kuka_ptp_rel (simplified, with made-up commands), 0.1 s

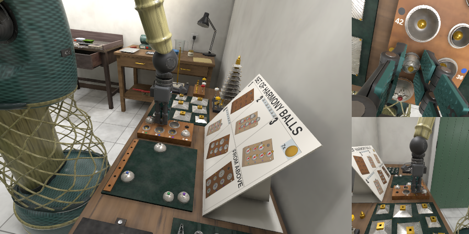R joints 137 -2 15 119 -25 -20 39, 621 -93 53, 0 0 -100, -6 -100 0, 23. Torso joints 578. Camera 705 -696 429, -4 86 -52, 99 10 8

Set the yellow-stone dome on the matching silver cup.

PTP_REL {A1 -0.18, A2 -0.05, A3 -0.07, A4 -0.08, A5 -0.02, A6 0.13, A7 -0.01}
GRIP(16.8)
